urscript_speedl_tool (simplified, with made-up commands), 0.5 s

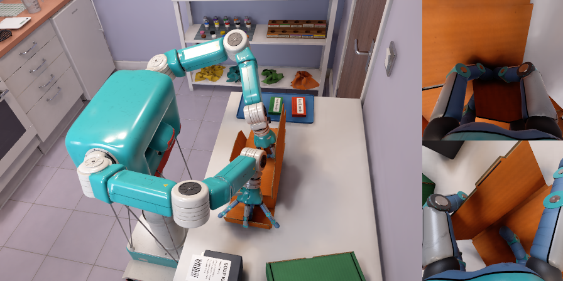R 17 951 554, -14 81 -57, 22 59 78, 39, tips 0 -30 111, 94 0 111, 0 23 108, -92 0 112. L 130 965 854, 26 96 -8, 86 -19 48, 3, tips 0 10 117, 8 0 115, 0 -7 115, -7 0 117. Base. Camera 973, -8 71 70, 99 11 0

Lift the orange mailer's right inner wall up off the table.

right: speedl(in_tool([0.000, 0.017, -0.031, -0.06, 0.01, -0.01]), a=5)
right: rq_move(254)
right: set_thumb([0.000, 0.026, -0.010])
right: set_index([-0.019, 0.000, 0.014])
right: set_middle([0.000, -0.027, -0.007])
right: set_ring([0.017, 0.000, 0.011])
left: speedl(in_tool([0.000, 0.000, 0.000, 0.00, 0.00, 0.00]), a=5)
left: rq_move(255)
left: set_thumb([0.000, 0.000, 0.000])
left: set_index([0.000, 0.000, 0.000])
left: set_middle([0.000, 0.000, 0.000])
left: set_ring([0.000, 0.000, 0.000])
set_base([0.000, 0.000, 0.000])
